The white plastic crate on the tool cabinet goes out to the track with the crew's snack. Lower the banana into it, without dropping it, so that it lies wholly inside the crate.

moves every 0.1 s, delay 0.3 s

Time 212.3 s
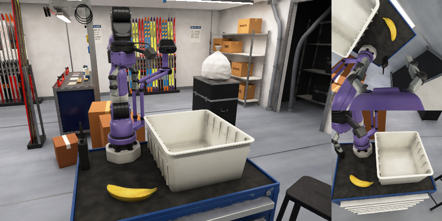C519 R466540401500600500455500411082

hold
R500507499
R499518497500499500500
R499531494500497500500
R499543492500495500500
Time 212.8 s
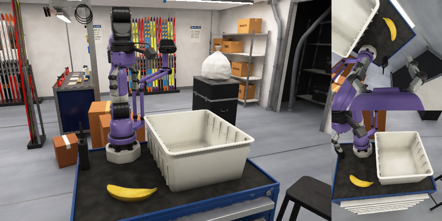C519 R466541401500600500455500411082

R499550491500493500500
R499552490500491500500
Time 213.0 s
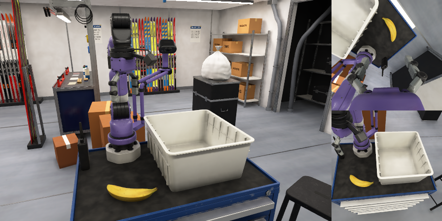C519 R466548400500600500456500410082

R499552490500491500500
R499552490499492500500
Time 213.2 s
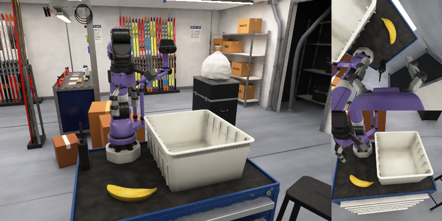C519 R466559398500600500461500408082

R499552490499492500500
R499552490500491500500
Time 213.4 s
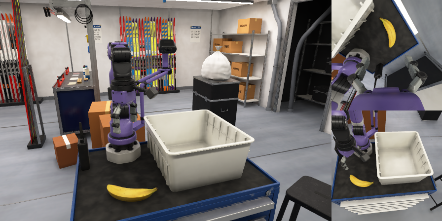C519 R466570395500600501468501405082

R499551491500491500500
R499550492499492500500
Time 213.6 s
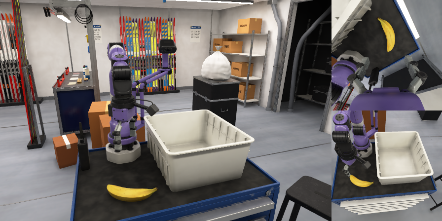C519 R466582393500600500473500404082

R500542494499495500500
R500531496499498500500
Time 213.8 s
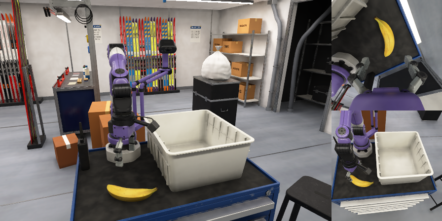C519 R465594391500600501480501402082

R500518498499499500500
hold
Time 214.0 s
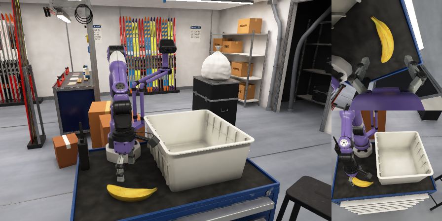C519 R465603390500600501484501401082

hold
hold
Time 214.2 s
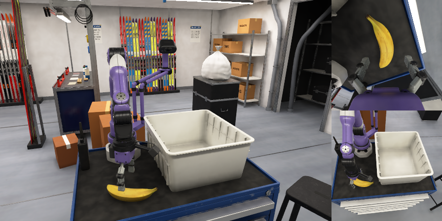C519 R465608390500600500485500401082

R500500500
R500502500
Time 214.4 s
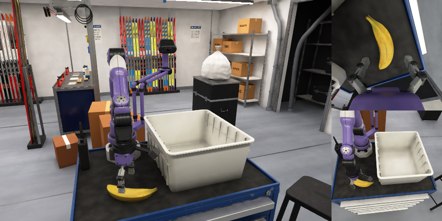C519 R465608390500600500485500401082

R500507500
R500512500
R500517500
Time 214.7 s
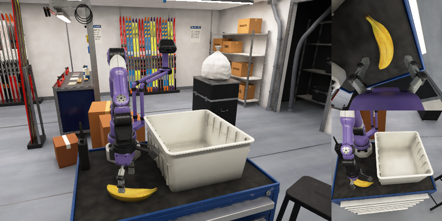C519 R465608389500600500485500401082

R500519500
R500515500
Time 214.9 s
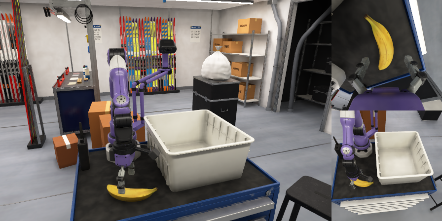C519 R465610389500600500485500401082

R500510500
R500505499
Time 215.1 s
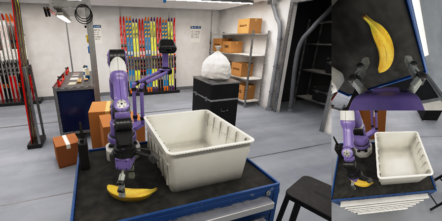C519 R465614389500600500485500401082

hold
R500500500
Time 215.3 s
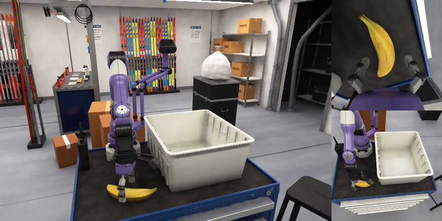C519 R465617389500600500485500401082

hold
R500500500500501500460
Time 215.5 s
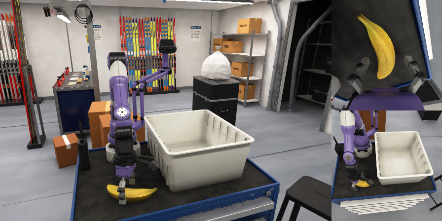C519 R465618389500600500485500401082

R500500500500501500460
R500500500500500500460
hold
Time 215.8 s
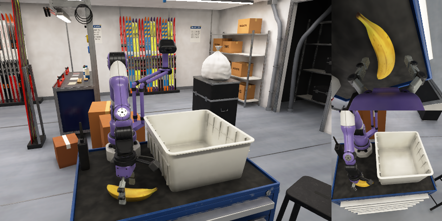C519 R465618389500600500485500401082

R500500500500500500460
R500500500500500500473
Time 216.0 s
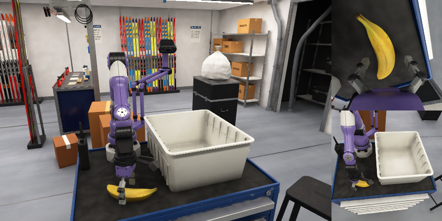C519 R465618389500600500484500401081

hold
R500501500500500500495
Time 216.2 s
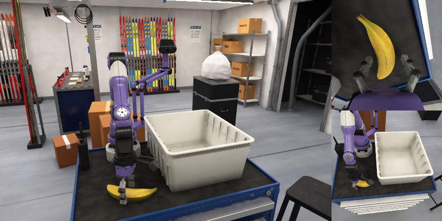C519 R465618389500600500485500401043

hold
hold
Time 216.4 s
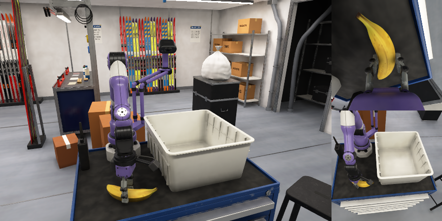C519 R465618389500600500485500401038

hold
hold
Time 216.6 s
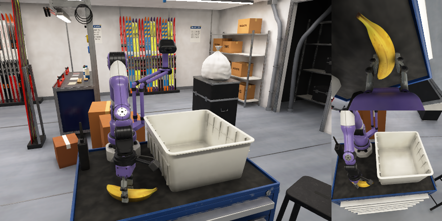C519 R465618389500600500485500401037

R499490501500500500507
R498478501
R495465501
R492454502501501500500
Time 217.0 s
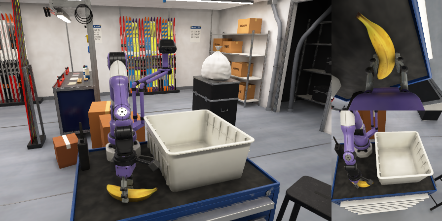C519 R465617389500600500485500401037

R492449504501505500500
R493449506500508500500
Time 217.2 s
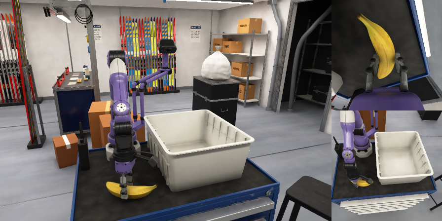C519 R465611390500600499485499401037

R496450509500510500500
R501452511501511500500
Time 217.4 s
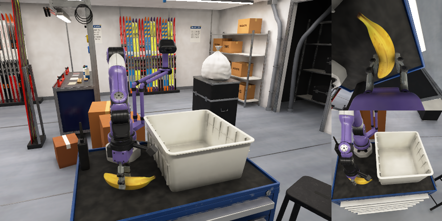C519 R462597390500600500481500402037

R507462512501509500500
R511475511501506500500
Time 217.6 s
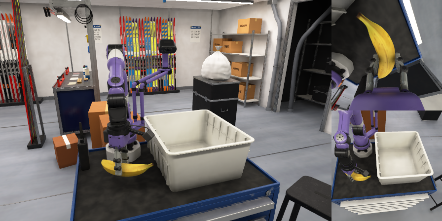C519 R461589392500600499476499403037

R508488506501503500500
hold
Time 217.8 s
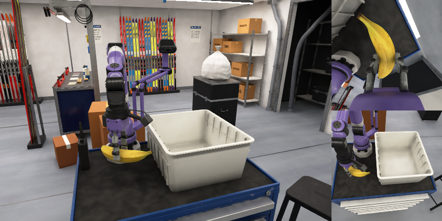C519 R462579394500600499469499405037

R500500500
hold
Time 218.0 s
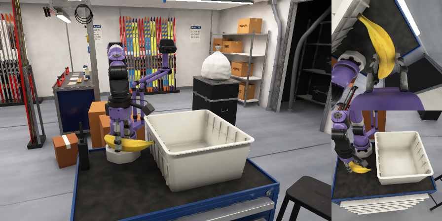C519 R464575397500600500465500406037

R502499501500501500500
R509494505500503500500
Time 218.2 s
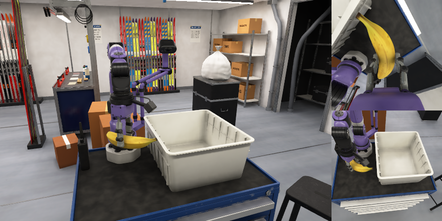C519 R464575397500600500465500406037

R519488511500505500500
R532487518500508500500
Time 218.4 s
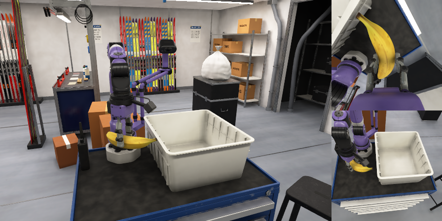C519 R464575397500600500465500406037

R542490522500511500500
R547494523500512499500
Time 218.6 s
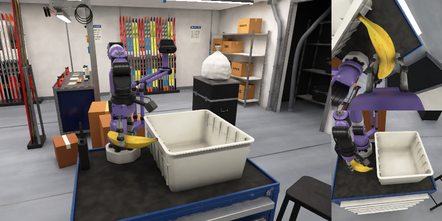C519 R467573398500600500462500408037

R548498523501511499500
R548503524501511499500
